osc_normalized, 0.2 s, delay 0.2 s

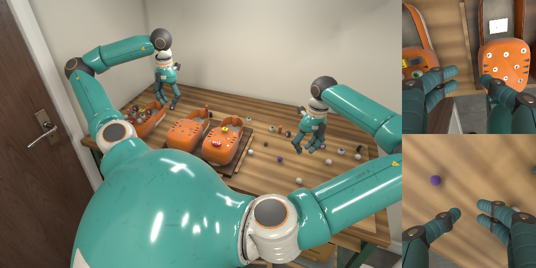R 510 -189 90, -1 0 -100, 81 -58 -1, 22, tips 0 -20 145, 12 19 146, -12 19 146. L 378 311 183, -1 0 -100, 1 -100 0, 30, tips 0 24 145, 12 -23 146, -12 -23 146. Base. Camera -213 -284 678, 62 47 -62, 58 -81 -3

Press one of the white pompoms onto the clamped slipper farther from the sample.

[0.122, -0.180, -0.037, 0.001, -0.007, -0.140, 0.65, 0.000, 0.000, 0.000, 0.000, 0.000, 0.000, 0.000, 0.000, 0.000, 0.000, 0.000, 0.000, 0.000, 0.000, 0.000, 0.52, 0.000, 0.000, 0.000, 0.000, 0.000, 0.000, 0.000, 0.000, 0.000, 0.000, 0.000, 0.000]
